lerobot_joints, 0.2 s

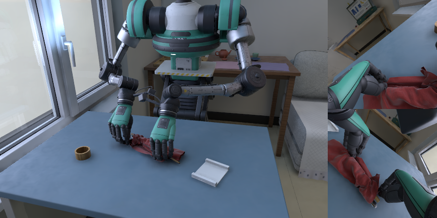R joints 18 32 -38 113 9 -72 47, 462 -120 14, -1 5 -100, 100 0 -1, 0, tips 12 43 124, 18 51 126, 4 48 124, -12 47 121, -28 49 109. L joints 41 21 -58 93 11 -72 58, 527 26 15, 0 -5 -100, -100 -1 0, 0, tips 15 -39 124, 23 -50 126, 5 -50 125, -12 -47 122, -28 -49 110. Torso joints 263. Base. Camera 1180 264 478, -88 -29 -39, -30 95 -3
{"right_j1.pos": 17.5, "right_j2.pos": 32.4, "right_j3.pos": -37.9, "right_j4.pos": 113.2, "right_j5.pos": 9.1, "right_j6.pos": -72.1, "right_j7.pos": 47.0, "right_grip.pos": 0, "right_thumb_x.pos": 12.4, "right_thumb_y.pos": 42.8, "right_thumb_z.pos": 124.1, "right_index_x.pos": 18.3, "right_index_y.pos": 51.4, "right_index_z.pos": 125.7, "right_middle_x.pos": 3.5, "right_middle_y.pos": 47.9, "right_middle_z.pos": 124.4, "right_ring_x.pos": -12.4, "right_ring_y.pos": 47.2, "right_ring_z.pos": 121.2, "right_little_x.pos": -27.6, "right_little_y.pos": 48.9, "right_little_z.pos": 109.5, "left_j1.pos": 41.1, "left_j2.pos": 21.2, "left_j3.pos": -57.8, "left_j4.pos": 92.6, "left_j5.pos": 11.1, "left_j6.pos": -72.1, "left_j7.pos": 58.5, "left_grip.pos": 0, "left_thumb_x.pos": 14.7, "left_thumb_y.pos": -38.8, "left_thumb_z.pos": 124.4, "left_index_x.pos": 22.9, "left_index_y.pos": -49.9, "left_index_z.pos": 125.6, "left_middle_x.pos": 4.6, "left_middle_y.pos": -49.7, "left_middle_z.pos": 124.7, "left_ring_x.pos": -12.2, "left_ring_y.pos": -46.9, "left_ring_z.pos": 121.7, "left_little_x.pos": -28.0, "left_little_y.pos": -49.0, "left_little_z.pos": 109.6, "t1.pos": 263.0, "forward.pos": 0.0, "left.pos": 0.0, "turn_left.pos": 0.0}

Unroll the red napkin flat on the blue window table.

{"right_j1.pos": 17.4, "right_j2.pos": 32.3, "right_j3.pos": -38.0, "right_j4.pos": 112.6, "right_j5.pos": 9.1, "right_j6.pos": -71.7, "right_j7.pos": 47.0, "right_grip.pos": 0, "right_thumb_x.pos": 17.8, "right_thumb_y.pos": 64.4, "right_thumb_z.pos": 114.5, "right_index_x.pos": 19.3, "right_index_y.pos": 36.3, "right_index_z.pos": 119.9, "right_middle_x.pos": 4.2, "right_middle_y.pos": 44.1, "right_middle_z.pos": 122.6, "right_ring_x.pos": -12.4, "right_ring_y.pos": 47.1, "right_ring_z.pos": 121.2, "right_little_x.pos": -27.5, "right_little_y.pos": 48.9, "right_little_z.pos": 109.5, "left_j1.pos": 41.0, "left_j2.pos": 21.0, "left_j3.pos": -57.9, "left_j4.pos": 92.0, "left_j5.pos": 10.9, "left_j6.pos": -71.7, "left_j7.pos": 58.5, "left_grip.pos": 0, "left_thumb_x.pos": 17.7, "left_thumb_y.pos": -61.2, "left_thumb_z.pos": 115.4, "left_index_x.pos": 19.2, "left_index_y.pos": -37.3, "left_index_z.pos": 120.3, "left_middle_x.pos": 4.9, "left_middle_y.pos": -45.3, "left_middle_z.pos": 122.3, "left_ring_x.pos": -12.2, "left_ring_y.pos": -47.5, "left_ring_z.pos": 121.7, "left_little_x.pos": -27.8, "left_little_y.pos": -49.4, "left_little_z.pos": 109.6, "t1.pos": 262.6, "forward.pos": 0.1, "left.pos": -0.1, "turn_left.pos": 0.0}
